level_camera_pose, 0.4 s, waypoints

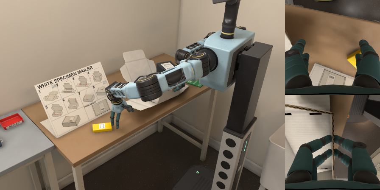R 216 903 1504, -14 98 -17, 77 0 -63, 0, tips 19 -7 127, 19 6 127, -19 7 128, -19 -6 127. L -102 928 1245, 15 95 27, -60 31 -74, 112, tips 18 66 131, 19 -66 131, -19 -66 131, -19 66 131. Base. Camera 991, 0 53 85, 100 -1 0
R554726626486598483577500437000t500500500i500500500m500500500r500500500 L474732561515595527440531426112t500500500i500500500m500500500r500500500 B500500500

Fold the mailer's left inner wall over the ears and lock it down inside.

R553728625491599489577500437000t500512494i500472480m500474482r500528480 L478732565516595527440531426112m500499500
